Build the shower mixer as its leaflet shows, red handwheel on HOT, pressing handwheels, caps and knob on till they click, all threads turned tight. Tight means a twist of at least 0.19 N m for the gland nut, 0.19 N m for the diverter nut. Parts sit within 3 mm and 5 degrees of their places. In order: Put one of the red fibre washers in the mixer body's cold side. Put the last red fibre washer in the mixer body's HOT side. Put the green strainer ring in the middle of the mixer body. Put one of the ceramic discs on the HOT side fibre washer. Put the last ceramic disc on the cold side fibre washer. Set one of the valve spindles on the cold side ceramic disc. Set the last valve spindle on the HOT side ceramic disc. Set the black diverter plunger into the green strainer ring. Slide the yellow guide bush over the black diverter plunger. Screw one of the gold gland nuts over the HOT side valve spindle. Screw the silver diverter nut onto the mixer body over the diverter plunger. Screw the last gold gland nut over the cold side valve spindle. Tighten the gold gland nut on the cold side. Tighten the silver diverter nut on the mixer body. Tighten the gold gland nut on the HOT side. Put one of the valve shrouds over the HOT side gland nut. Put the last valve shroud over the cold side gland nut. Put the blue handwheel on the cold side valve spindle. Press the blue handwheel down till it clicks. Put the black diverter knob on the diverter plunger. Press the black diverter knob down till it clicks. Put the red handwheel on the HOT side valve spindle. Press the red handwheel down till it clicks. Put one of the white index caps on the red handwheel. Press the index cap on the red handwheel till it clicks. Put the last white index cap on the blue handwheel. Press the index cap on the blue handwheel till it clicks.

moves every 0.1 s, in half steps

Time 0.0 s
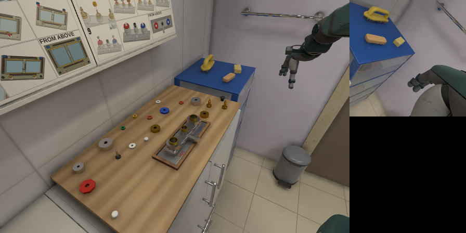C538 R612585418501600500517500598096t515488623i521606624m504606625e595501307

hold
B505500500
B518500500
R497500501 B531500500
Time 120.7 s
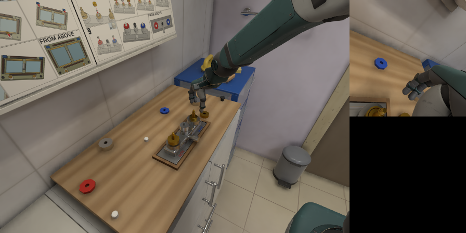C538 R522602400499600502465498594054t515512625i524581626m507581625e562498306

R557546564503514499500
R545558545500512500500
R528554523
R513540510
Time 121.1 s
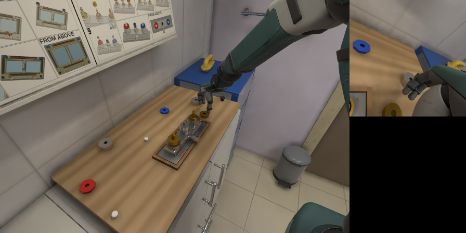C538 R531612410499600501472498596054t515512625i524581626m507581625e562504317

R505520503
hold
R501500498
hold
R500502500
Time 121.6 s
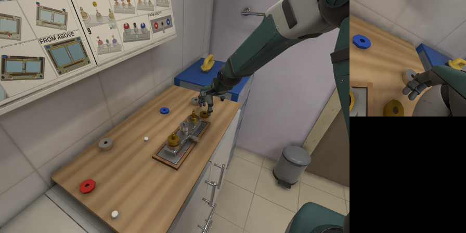C538 R532615410499600502472498596054t515512625i524581626m507581625e562505318

R497516505
R495532509
R496536507
R499532502
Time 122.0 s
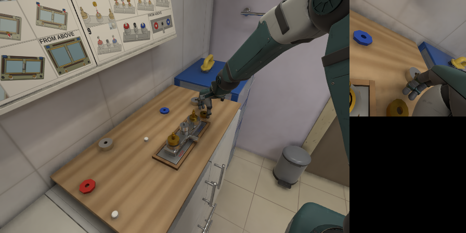C538 R531620412499600502472498596054t515512625i524581626m507581625e561508322

R500518500
hold
hold
Rt500505500i500495500m500495500
hold
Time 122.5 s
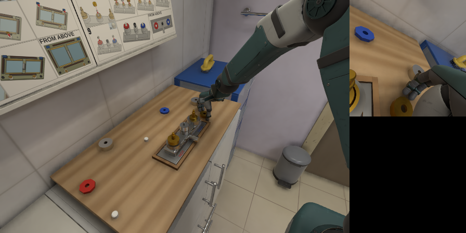C538 R531622412499600502472498596053t515513625i524581626m507581625e560509323

Rm500495500
Rt500504500i500494500m500495500
Rt500504500i500494500m500495500
Rt500504500i500494500m500495500
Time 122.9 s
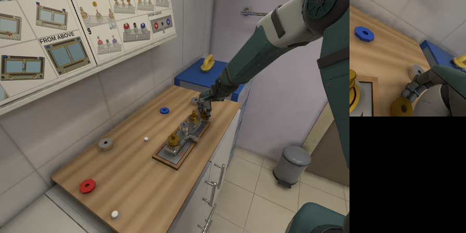C538 R531622412499600502472498596040t515518625i524573626m506574625e560509323

Rt500505500i500493500m500495500
Rt500501500i500496500m500495500
Rt500502499m500499499
Rt500508499i499496499m500498499
Rt501515497i499493498m500496498
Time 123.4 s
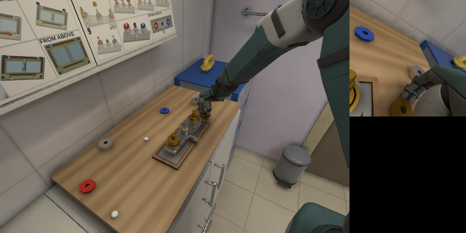C538 R531622412499600502472498596036t515519625i524569626m506570625e560509323

Rt501518496i499492497m500493498
hold
Rt501517497i499490498m500492498
hold
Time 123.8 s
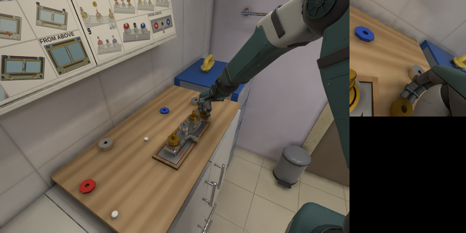C538 R531622412499600502472498596033t515521624i524570625m507570625e560509323

hold
hold
R499490497
R499478495
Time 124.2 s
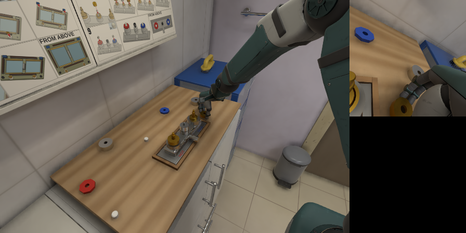C538 R531621411499600502472498596033t515521625i524569626m507570625e561508323

R491462483502498501500
R484450472502494501500
R476434458500492500500
R472424449498492499500
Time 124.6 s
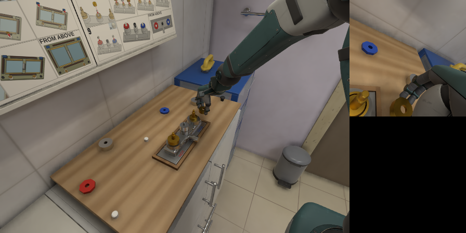C538 R527610405499600503469497595033t515521625i524569626m507570625e561503315

R471416443500492500500
R473416444500492500500
R474420445500492500500t502517496
R478432450498492499500
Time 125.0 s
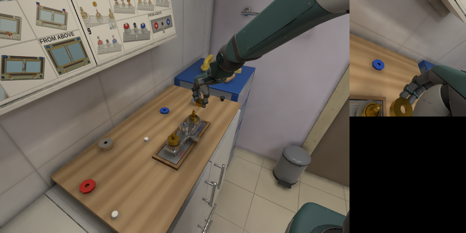C538 R523593394499600503463497593033t515521625i524569626m507570625e564495299

R482462464498494499500
R488494477
R493506489500498500500
hold
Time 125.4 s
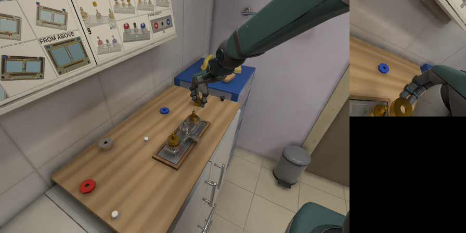C538 R521591390499600503461497592033t516521625i524569626m507570625e565493294

R498500499500500500500
hold
R497502501
R492508502500498500500
R484518504
R479532504500496500500
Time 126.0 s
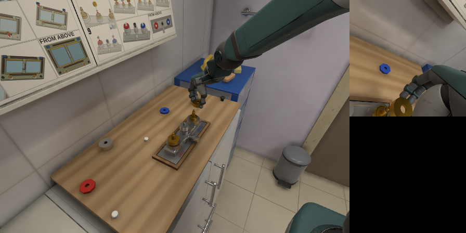C538 R519593390499600502460498592033t516521625i524569626m507570625e564494296

R479542504500496500500
R486546501
R494540499
R498530499
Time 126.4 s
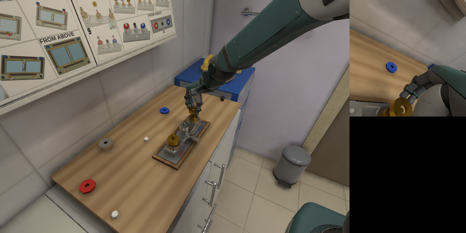C538 R516602391499600502458498591033t516521625i524569626m507570625e561496301

R498518499
R498508499
hold
hold
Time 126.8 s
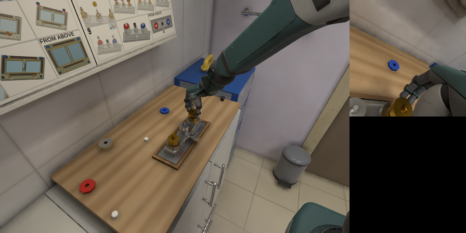C538 R516604391499600502458498591033t516521625i524569626m507570625e561497303

hold
R501508498
R501516498
R501518498
R501514498
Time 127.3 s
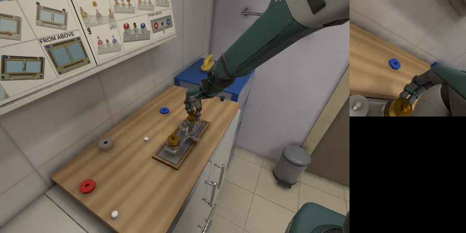C538 R516607390499600502458498591033t516521625i524569626m507570625e560497304

hold
R498502499
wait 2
R496502511t502513497i498493498m500494498
R490504522t501504499i499498499m500498499
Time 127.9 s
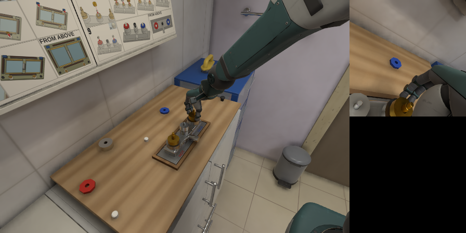C538 R516607391499600502458498591033t516521625i524569626m507569625e560498305

R476504521500498500500t500501500i500502500m500502500
R466502515502494501500t500502500i501507501m500507501
R463502520t501504500i501508501m500508501
R467502529502496501500t500501500i500514500m500513501
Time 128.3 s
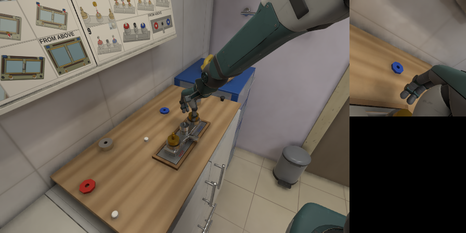C538 R511608394499600502456498590051t517506625i524572626m507572625e557500308

R476502537t498504499
R488500540502502501500t494507499
R503500539502504501500t491510500i500502500
R516500532503504499500t489510500
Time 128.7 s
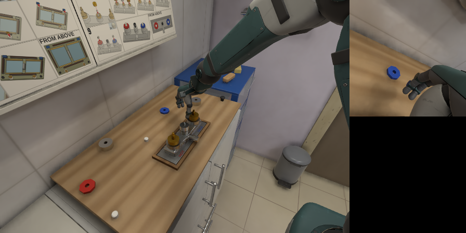C538 R509608401498600502457498590062t528506624i524583626m507582626e555503312

R526500520501504498500t487509501
R531500502501504498500t484500500
R531500486500504500500t486495499
R528502472t488492499
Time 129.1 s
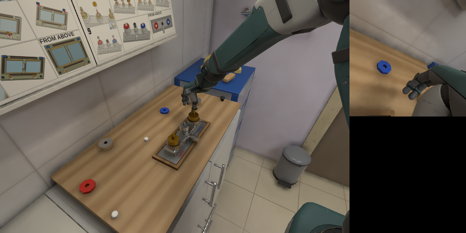C538 R514608404499600502461498592047t515521624i524582626m507583626e558502313

R520502463t494489500
R508502458500498500500t500488501
R494500464500496500500t504490501
R481500470500494500500t507493501
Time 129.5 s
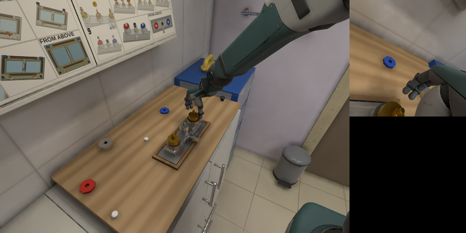C538 R517608396499600502460497592059t505509624i524582626m507583626e559499308

R472502481500492500500t508497501
R468500495500494500500t508500500
R466500510500494500500t507502500
R470500524t506505500
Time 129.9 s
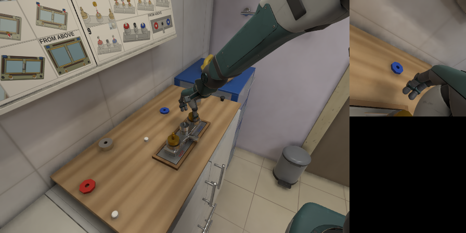C538 R511608394499600502456498590066t514501624i524582626m507583626e557500308

R478500533t504509500
R488498540500502500500t499511500
R504498537500504500500t495512500
R516500532502506501500t492510500
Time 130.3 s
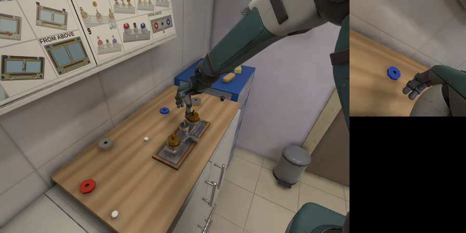C538 R508608401499600502457498590058t527510624i524582626m507583626e555503312

R528502519502506501500t487505500
R535502504501506498500t488500500
R534502485t488495501
R531504472500502500500t491491501
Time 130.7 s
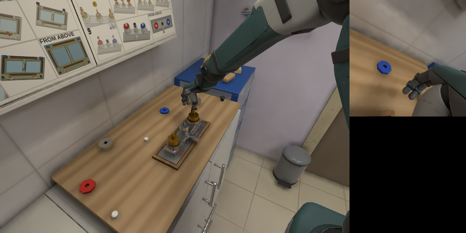C538 R515608403499600502461498592046t514522623i524582626m507583626e558502313

R520504463t495487501
R511504458500498500500t501485501
R496502460500496500500t505486501
R482502468500494500500t509491500
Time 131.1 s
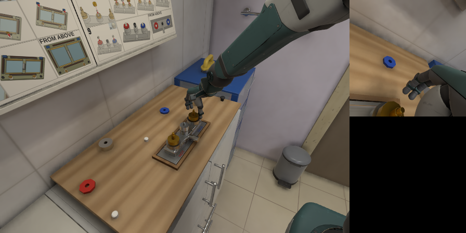C538 R517608396499600503460497592060t507508624i524582626m507583626e559499308

R472502481500494500500t509496500
R468500495500494500500t507499500
R466500510500496500500t505502500
R471500522500496500500t503504500
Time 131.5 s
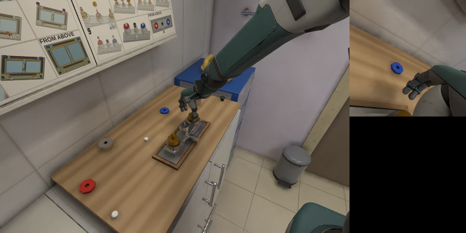C538 R512609394499600503456497590065t515502624i524582626m507583626e557500308

R479500532500500500500t502507500
R489500538t498509500
R503500539500504500500t494511500
R516500532500504500500t492511501
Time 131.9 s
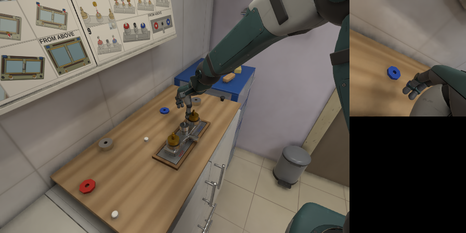C538 R508609401499600502457498590060t528507624i524582626m507583626e555503313

R528500519501506498500
R534502501501504498500t487501500
R534504485500504500500t486496500
R529504471t488491500
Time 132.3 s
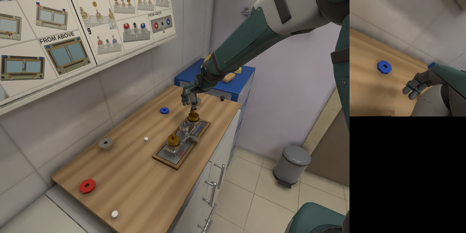C538 R514608404499600502460498592046t518521624i524582626m507583626e557502313

R521504461t493487500
R509504457500498500500t499485500
R496502460500496500500t504486500
R484500468500494500500t507490501
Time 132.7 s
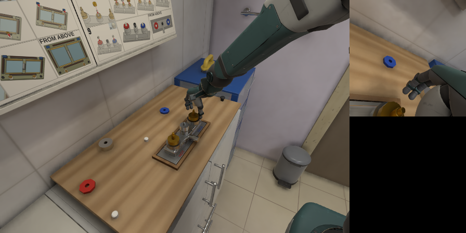C538 R517609396499600502460497592059t505508623i524582626m507583626e559500308

R488500481t509495501
Rt507500501
Rt504506501
Rt502507501
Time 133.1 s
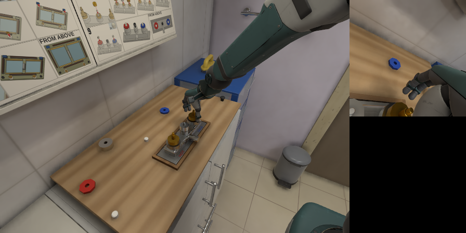C538 R515609394499600502458497591063t514505624i524582626m507583626e559499307

Rt501506500
R497500501t501506500
R484500500500496500500t501506500
R471500502500494500500t501507500
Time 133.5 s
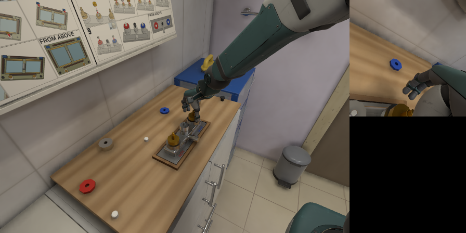C538 R513609393499600502457498590061t514506625i524582626m507583626e558499307

R465498512t502508500
R469498526500498500500t501510500
R477498535t499512499
R487500541t496514499
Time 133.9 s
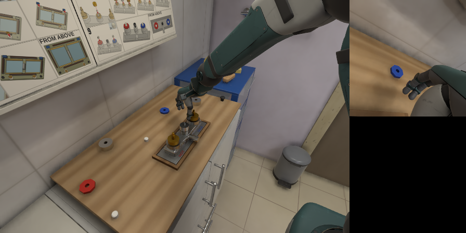C538 R508609398499600501456498590059t523509624i524582626m507583626e556501310

R504500537502504501500t493512499
R516500532502504501500t489510499
R527500518501506498500t488503500
R533500503500504500500t492498500
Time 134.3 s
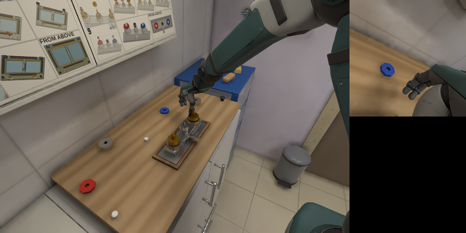C538 R512609404499600502460498591046t513521623i524582626m507583626e556503314

R533500487500504500500t495495500
R529500475500504500500t498493501
R519500467t501490501
R510502459500498500500t504487501
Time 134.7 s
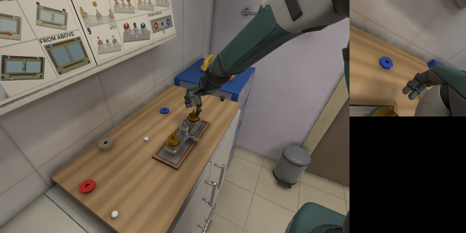C538 R517608400499600502461498592046t507521623i524582626m507583626e559501311

R496502460500496500500t507487501
R482502468500494500500t511489501
R471500483500494500500t512494501
R465500496500494500500t511499501
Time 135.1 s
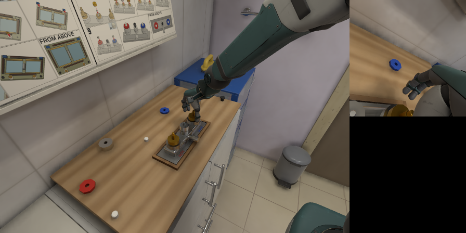C538 R513609393499600502457497590064t515504624i524582626m507583626e558499307

R464500509500496500500t507503501
R469500521500496500500t504505501
R479500532500500500500t500507500
R489500538t497508500
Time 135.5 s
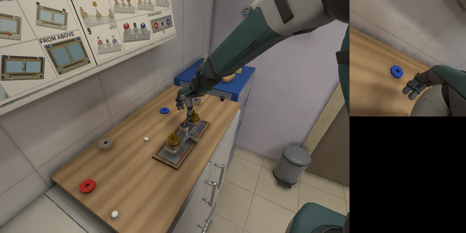C538 R508609398499600502456498590063t524505624i524582626m507583626e556502310

R504498537500504500500t495510500
R515500530500504500500t492508500
R528498519503506499500t487508500
R535500507503506499500
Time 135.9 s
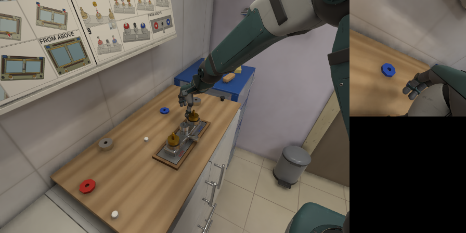C538 R512608404498600502460497592052t534515623i524582626m507583626e556503313

R535498493t474507501
R528506472499500497500t480496500
R517504459t487491500
R506502455500498500500t494489500
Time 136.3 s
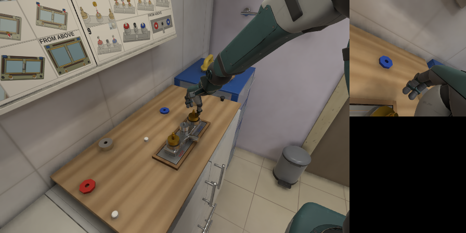C538 R518609399499600502461497592048t505520623i524582626m507583626e559501311

R491500460500496500500t500489500
R484500465500494500500t504491500
R491502469t508494501
R503500472t510498501
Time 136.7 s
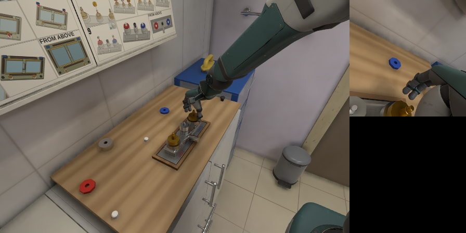C538 R516609392499600502458497591060t509508624i524582626m507583626e559499306

R508500482t508501501
Rt505503501
hold
hold
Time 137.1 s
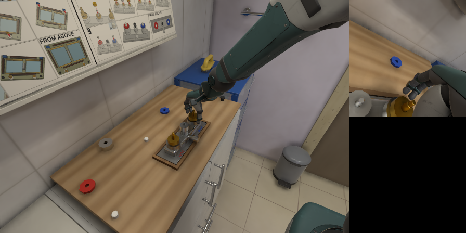C538 R517609390499600502459497591057t515510625i524582626m507583626e560498305

R500486500t500501500
R500472500
R500456500
R498448499
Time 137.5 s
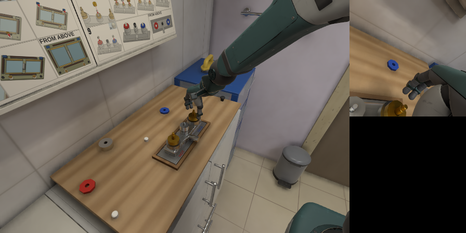C538 R517602391499600502459497591057t515511625i524582626m507583626e561496302

R498452499
R498464499
R500482500
hold
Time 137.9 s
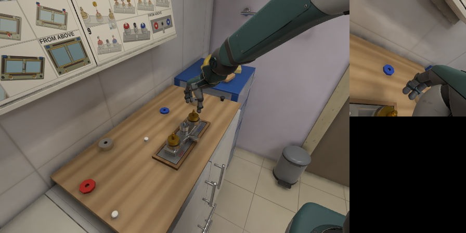C538 R517596391499600502459497591057t515511625i524582626m507583626e563495298

R501500498
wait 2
Rt500498500i499503500m499495498
Rt500491501i496511501m498481489
Rt500483500i494519500m499468472
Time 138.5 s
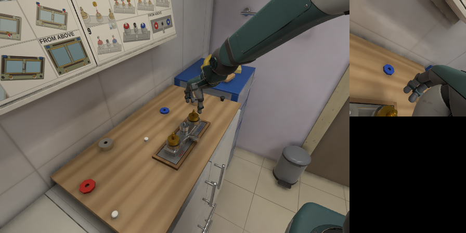C538 R517596390499600502459497591059t515506625i522590627m505570619e563495298

Rt501480498i494519498m500467460
Rt501485498i495512497m503480462
Rm502493477
Rm500498492
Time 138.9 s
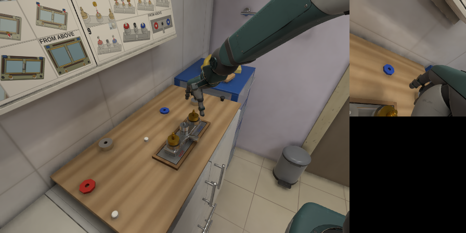C538 R517596390499600502459497591071t515489623i516605624m506544578e563495298

Rm500500496
Rt499510502i499495502
Rt500516500i500489501
R500502500t500516499i500489502
Rt500511494i500487496
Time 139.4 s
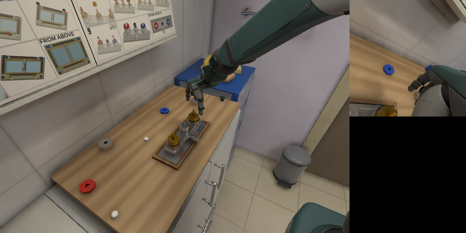C538 R517596390499600502459497591056t515499624i515597625m506544575e563495298

Rt500510488i500488490
Rt501511485i500487485
Rt501508494i500495495
Rt499504499i500494496m500500498
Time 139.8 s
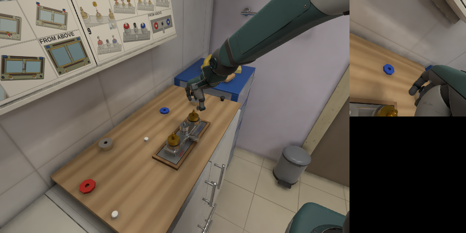C538 R517597390499600502459497591032t516515610i516580613m506544574e563495298

Rt499500499i500500499m500500499
Rt499503497i500496498m500500499
Rt500507496i500495498m500500497
Rt501508498i501492499
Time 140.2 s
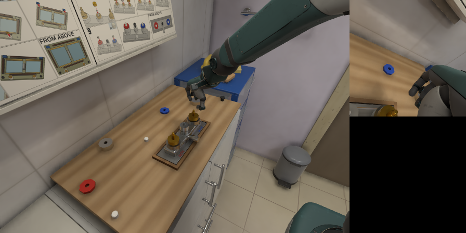C538 R517597390499600502459497591027t515518609i515577612m506544573e563495298

Rt501498498i501501495m500500502
Rt500496500i500503499m500500503
Rt500494499i500505497
hold
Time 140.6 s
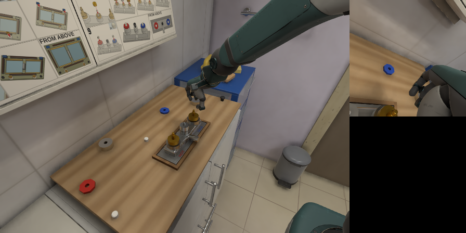C538 R517597390499600502459497591027t516518608i516576610m506544574e563495298

Ri500501498
R498500499
hold
R498502499
R500502500
R500502500
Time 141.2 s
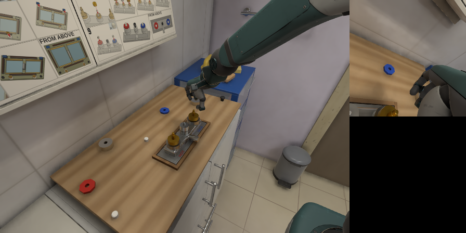C538 R517597390499600502459497591030t516516607i516578608m506544574e563495299

R500502500
hold
hold
R500502500
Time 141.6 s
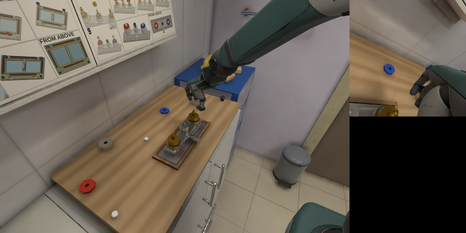C538 R517597391499600502459497591030t516516607i516578608m506544574e563495299

hold
R501502498
R499502497
R498502499
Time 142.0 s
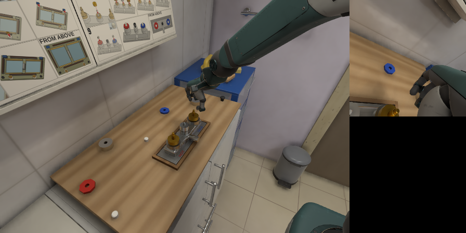C538 R517598390499600502459497591030t516516607i516578608m506544574e563495299

R500502500
R500506500500502500500
R500512500497504501500
R500522500496504502500
